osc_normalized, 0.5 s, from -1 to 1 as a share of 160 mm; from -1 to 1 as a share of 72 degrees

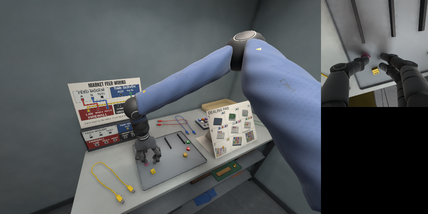R 540 117 44, 4 -13 -99, 25 -96 13, 27, tips 0 -26 177, 15 24 178, -15 24 178. Base. Camera 146 9 594, 88 11 -46, 12 -99 0

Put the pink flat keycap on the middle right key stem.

[-0.034, 0.137, 0.018, 0.104, 0.030, 0.000, 0.65, 0.000, 0.005, -0.002, 0.000, 0.000, 0.000, 0.000, 0.000, 0.000, 0.000, 0.000, 0.000]
